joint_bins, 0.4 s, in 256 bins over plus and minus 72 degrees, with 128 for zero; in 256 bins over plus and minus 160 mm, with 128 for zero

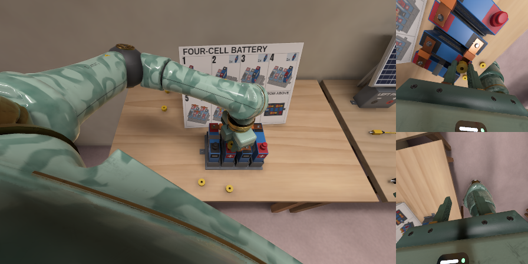R joints 98 70 -108 115 -122 91 -105, 394 -343 227, 0 0 -100, -83 -56 0, 52. L joints 68 27 -89 107 98 -104 76, 382 76 145, 1 -1 -100, -60 -80 0, 24. Torso joints 424. Base. Camera 99 35 646, 45 27 -85, 52 -86 0

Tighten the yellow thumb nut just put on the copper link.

128 128 128 128 128 128 128 120 126 128 131 128 129 125 42 0 128 128 128 128
